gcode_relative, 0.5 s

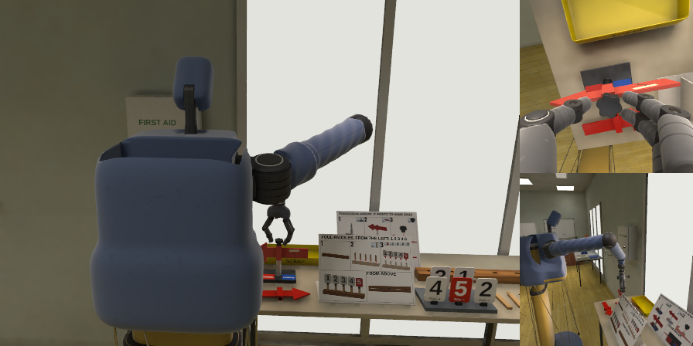R 730 -270 204, 0 0 -100, -24 -97 0, 48, tips 0 -35 176, 15 35 178, -15 36 178. Base. Camera -1218 -273 1040, 97 5 -25, 5 -100 1

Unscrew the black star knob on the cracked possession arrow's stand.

G91 G1 X2.3 Y-1.9 Z0.1 A0.4 B-0.1 C-52.6 S48.6
M100 (middle) 0.0 -1.1 0.0
